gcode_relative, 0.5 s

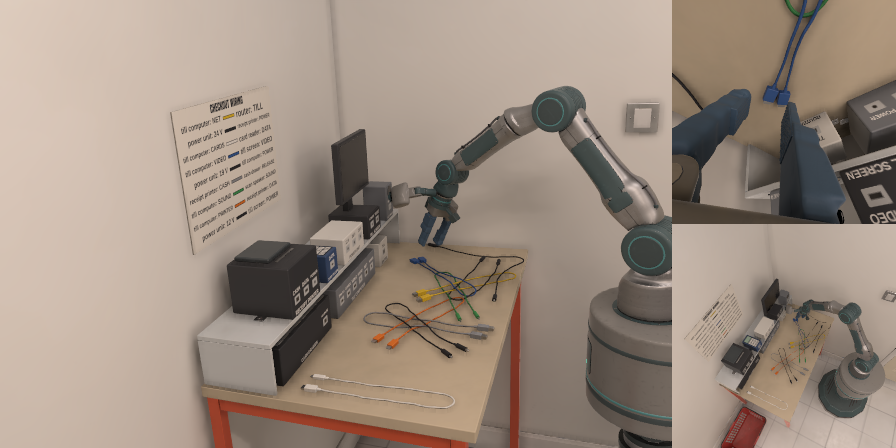R 684 -148 899, 40 0 -92, 60 76 25, 42. Base. Camera 8 1621 1594, 46 -83 -31, -88 -46 -8

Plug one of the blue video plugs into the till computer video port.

G91 G1 X11.8 Y-8.0 Z-11.3 A-0.4 B-0.2 C-5.9 S41.5
